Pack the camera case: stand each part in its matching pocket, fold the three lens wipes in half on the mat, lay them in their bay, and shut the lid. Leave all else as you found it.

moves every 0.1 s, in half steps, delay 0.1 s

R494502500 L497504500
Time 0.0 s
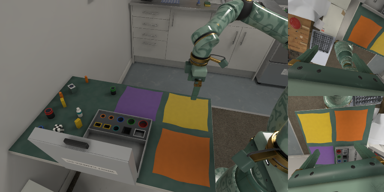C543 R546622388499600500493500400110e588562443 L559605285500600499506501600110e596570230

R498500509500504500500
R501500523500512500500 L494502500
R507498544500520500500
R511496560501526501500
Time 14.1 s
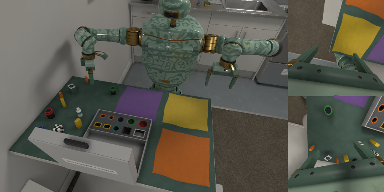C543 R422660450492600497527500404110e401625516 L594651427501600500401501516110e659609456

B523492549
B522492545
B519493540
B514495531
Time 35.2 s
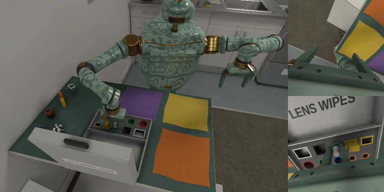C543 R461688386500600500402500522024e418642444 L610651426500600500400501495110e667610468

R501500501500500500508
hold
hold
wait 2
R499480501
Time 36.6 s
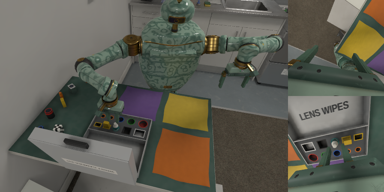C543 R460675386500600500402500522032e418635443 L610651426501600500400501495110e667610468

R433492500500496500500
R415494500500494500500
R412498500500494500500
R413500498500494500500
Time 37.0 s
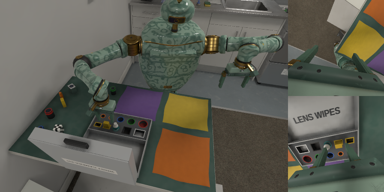C543 R448675386500600500402500519056e414634448 L610651426500600500400500495110e667610468

R413498498
R413498498499496501500
R413500498499494501500
R413500498499494501500
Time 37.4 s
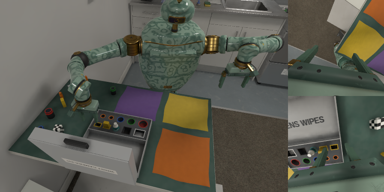C543 R429675385501600500401501515056e410632454 L610651426500600500400500495110e667610468

R413498498500494500500
R413498498500494500500
R413498498499496501500
R413498498499496501500
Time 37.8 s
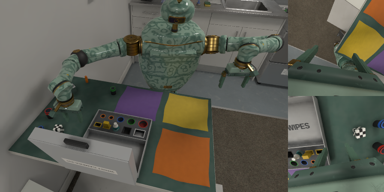C543 R410675385501600500401501511056e409631456 L610651426500600500400500495110e667610468

R413500498500494503500
R419508498500494503500
R432516498499496501500
R460526500499498501500
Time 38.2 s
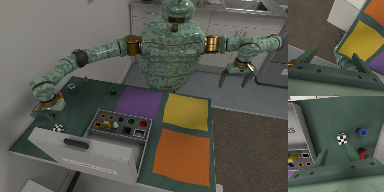C543 R392675384501600500400501507056e410630454 L610651426500600500400500495110e667610468

R487532499
R499522499
hold
hold
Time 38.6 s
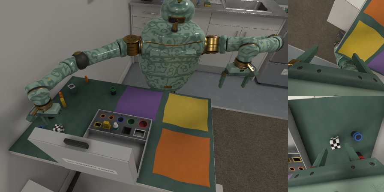C543 R387681384500600500400500506056e411631452 L610651426500600500400500495110e667610468

hold
R501508501
R503520500
R503532500
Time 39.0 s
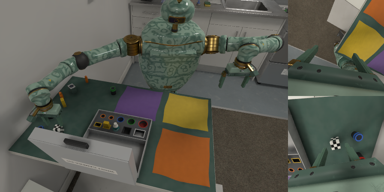C543 R387683384500600500400500506056e411632452 L610651426500600500400500495110e667610468

R503538500500498500500
R503532500
R503524500
R501512501
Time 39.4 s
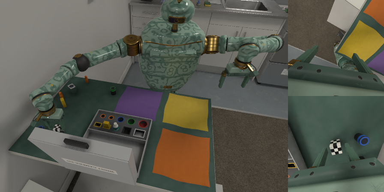C543 R387690384500600500400500505056e411635452 L610651426501600500400501495110e667610468

hold
hold
R500498500500500500460
R500498500500500500460
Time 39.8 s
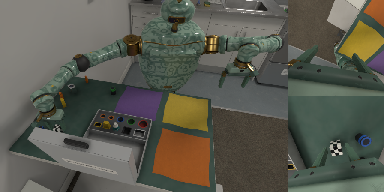C543 R387691384500600500400500505056e411636452 L610651426501600500400501495110e667610468

R500498500500500500460
R500500503500500500490
R500500503500500500490
R499500501500500500490
R500500500
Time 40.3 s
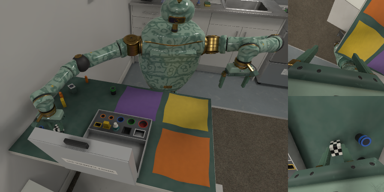C543 R387691384500600500400500505033e411636452 L610651426500600500400500495110e667610468

hold
hold
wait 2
R500482500
R500460500
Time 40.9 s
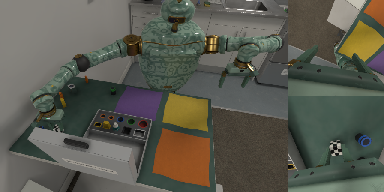C543 R387691384500600500400500505033e411636452 L610651426500600500400500495110e667610468

R500436503
R503422503
R510424501
R524438500500502500500
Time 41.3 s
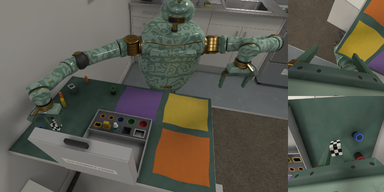C543 R388679384500600500400500505033e411631452 L610651426501600500400501495110e667610468

R548462500
R569484500500504500500
R582496501500506500500
R585500500501506499500
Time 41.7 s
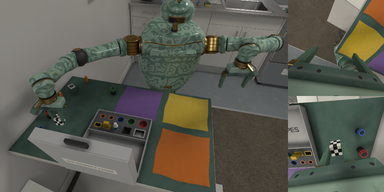C543 R397670384499600499400499507033e410628454 L610651426501600500400501495110e667610468

R587500502501504499500
R588500500501504499500
R586500499500506497500
R586500499500506497500
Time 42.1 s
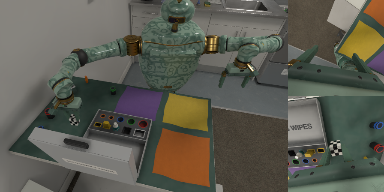C543 R415670384499600500401499510033e410629455 L610651426501600500400501495110e667610468

R585500500500504500500
R585498500500504500500
R585498500500504500500
R585500500501504499500
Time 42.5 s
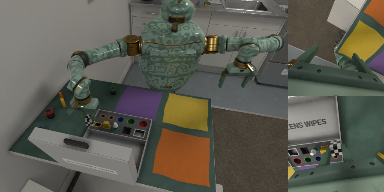C543 R434670383499600500401499515033e412630451 L610651426501600500400501495110e667610468

R585500500501506499500
R585498500499506499500
R586498499499504499500
R586498499500504500500
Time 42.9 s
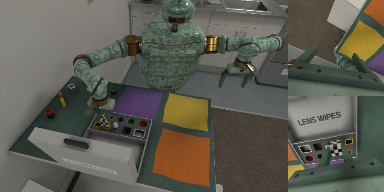C543 R453670383499600500402499518033e417632444 L610651426501600500400501495110e667610468

R582502501500504500500
R577506501500504500500
R558526501500504497500e530528476
R535546499e518540489
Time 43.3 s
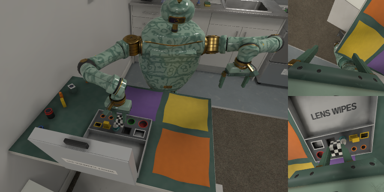C543 R471671383499600500402499522033e425633436 L610651426501600500400501495110e667610468

R514550499
R504542501
R500522503
hold
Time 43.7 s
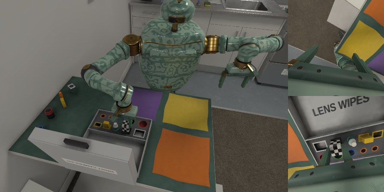C543 R476681383500600500403500522033e427640435 L610651426501600500400501495110e667610468

hold
hold
R499500501
R500504503
R500504503
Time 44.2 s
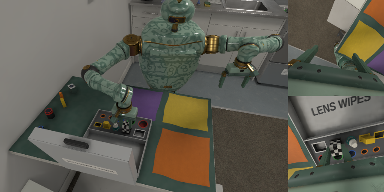C543 R475682383500600500403500522033e427641435 L610651426500600500400500495110e667610468

R500504500
R500504500
R501506501
R500508503
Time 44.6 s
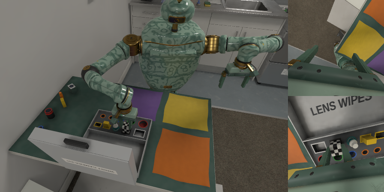C543 R476683383500600500403500523033e427642435 L610651426500600500400500495110e667610468

R499508501
R500508500
R500508500
R500508503
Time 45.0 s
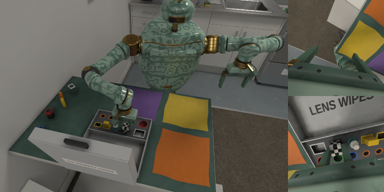C543 R476685383500600500403500522033e427643436 L610651426500600500400501495110e667610468

R500508503
R500508500
R500508500
R500508500
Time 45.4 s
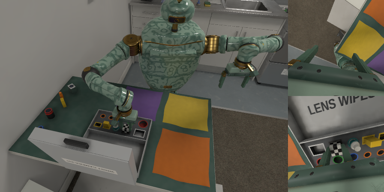C543 R476687383500600500403500522033e427644436 L610651426500600500400500495110e667610468

R499508501
R500506503
R500498500
hold
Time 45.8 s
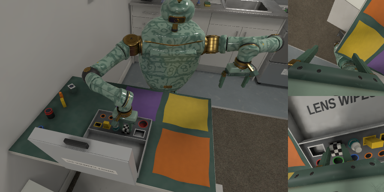C543 R476688383500600499403500523033e427645436 L610651426500600500400500495110e667610468

hold
R500498503
hold
hold
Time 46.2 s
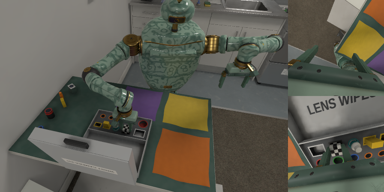C543 R476688383500600500403500522033e427644436 L610651426500600500400500495110e667610468

R499500501500500500510
R500500503500500500507
hold
hold
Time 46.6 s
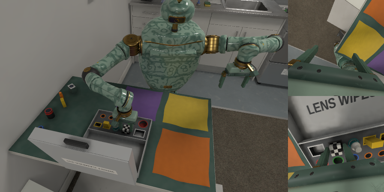C543 R476688383500600500403500523043e427645436 L610651426500600500400501495110e667610468

R500498500
hold
hold
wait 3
R499480501
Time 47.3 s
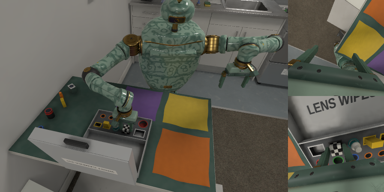C543 R476688383500600500403500522040e427644436 L610651426500600500400500495110e667610468

R499460501
R494440500499500501500
R489436501
R490458502
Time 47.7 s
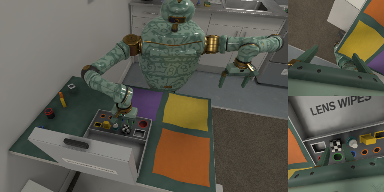C543 R475681383500600499403500523040e426640435 L610651426501600500400501495110e667610468

R496484502
hold
hold
R465496501497500500512
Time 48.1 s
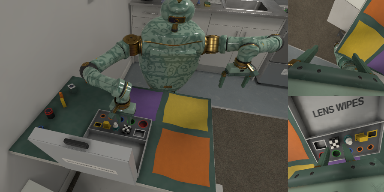C543 R474675383500600499403500522040e426637435 L610651426501600500400501495110e667610468

R428494500496502502500
R411496501496502502500
R412498500494500500500
R409498500493502502500
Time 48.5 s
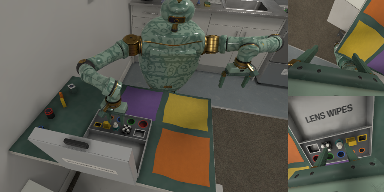C543 R461675383499600497403500523052e420636441 L610651426500600500400500495110e667610468

R408498499495502503500
R409498500495502503500
R411498501493500502500
R409498500493500502500
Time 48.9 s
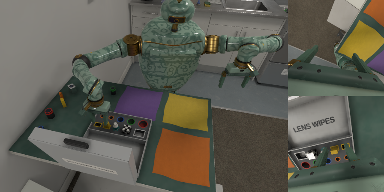C543 R442675382498600493403500524052e412634451 L610651426500600500400500495110e667610468

R408500501496502502500
R411500501496502502500
R409498500495502503500
R409496500493502502500
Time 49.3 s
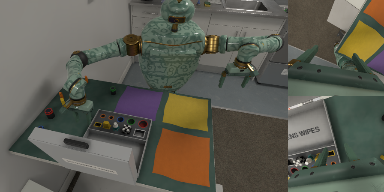C543 R422675383497599489403500525052e408633458 L610651426500600500400500495110e667610468

R409496500493502502500
R411498501495500503500
R409498500495500503500
R411498498493502502500
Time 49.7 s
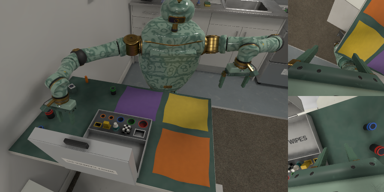C543 R402674382496599485403500526052e406633462 L610651426500600500400500495110e667610468

R411498498493502502500
R409498500493502505500
R411498498493502505500
R415500497495500503500
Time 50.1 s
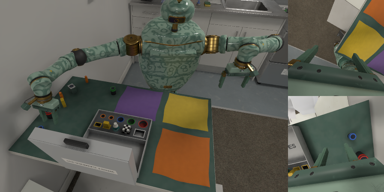C543 R382674382495598480404500527052e406632462 L610651426500600500400500495110e667610468

R422506498495500503500
R452520500
R482530500
R496522499
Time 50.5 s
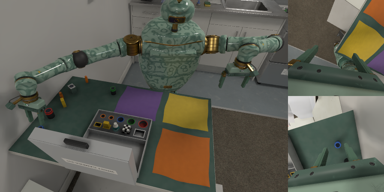C543 R367677382494597477404500527052e409632455 L610651426501600500400501495110e667610468

hold
hold
hold
R501508501
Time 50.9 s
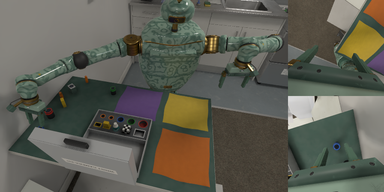C543 R366680382493597477404499527052e410633455 L610651426500600500400500495110e667610468

R501520501
R500534503499502499500
R501542501
R501536501
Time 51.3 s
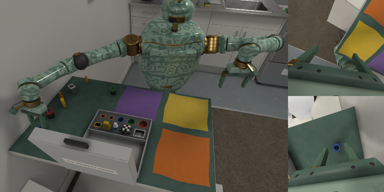C543 R366685382493597477404500528052e409635456 L610651426500600500400500495110e667610468

R501526501
R499512501
hold
hold
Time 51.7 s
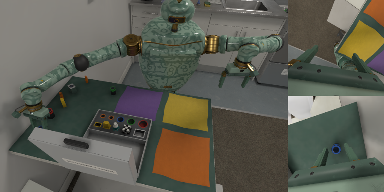C543 R366690382493597476404500528052e409637456 L610651426500600500400501495110e667610468

R501498501500500500460
R501498501500500500460
R500500500500500500460
R500500500500500500490
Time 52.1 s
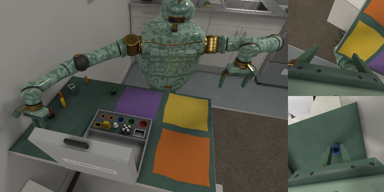C543 R366690382493597476404500528028e409637456 L610651426501600500400501495110e667610468

R500500500500500500490
R500500500500500500490
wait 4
R500482500
R500460500
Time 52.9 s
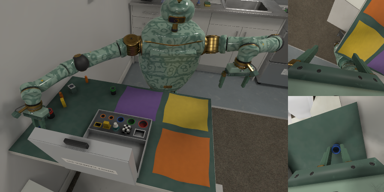C543 R366690382493597477404500528028e410637456 L610651426500600500400501495110e667610468

R500434503
R503420503
R511424502
R526440504
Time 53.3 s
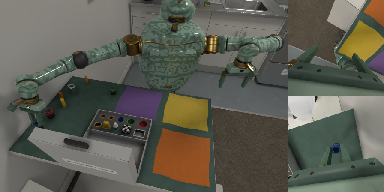C543 R366677382493597476404500528028e409632456 L610651426501600500400501495110e667610468

R550464510500498500500
R573484517
R585496519
R589500517
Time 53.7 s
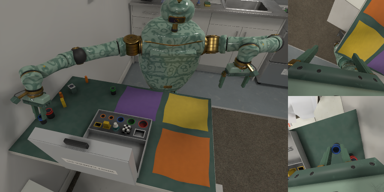C543 R379669385492597476404499527028e404631467 L610651426501600500400501495110e667610468

R589502517500498497500
R588502519
R588500519501498499500
R589500517
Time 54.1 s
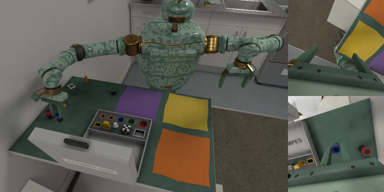C543 R395669388493597476404499526028e402631472 L610651426501600500400501495110e667610468

R589500517
R589500517500498497500
R589500517
R587500516501498499500
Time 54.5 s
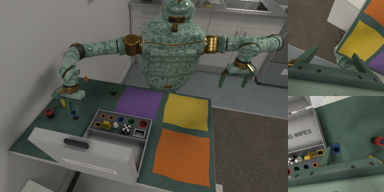C543 R416669392493597476403499525028e402631474 L610651426501600500400501495110e667610468

R587500516501498499500
R587498516
R589498517501498499500
R589498517
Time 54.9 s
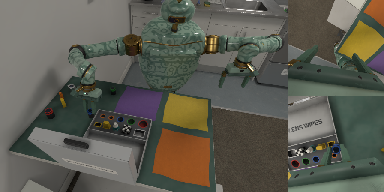C543 R435669395494597476403500525028e404632468 L610651426501600500400501495110e667610468

R587500516
R585500516499498499500
R585500516
R582504516501498499500
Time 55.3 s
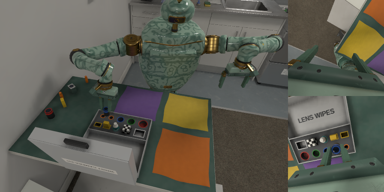C543 R454669399494597475403500524028e407634459 L610651426501600500400501495110e667610468

R562526512
R537546509
R516550506
R504542504
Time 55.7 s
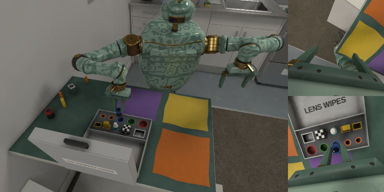C543 R465674401494597476403500523028e410637454 L610651426501600500400501495110e667610468

R500524500
R500506500
hold
hold
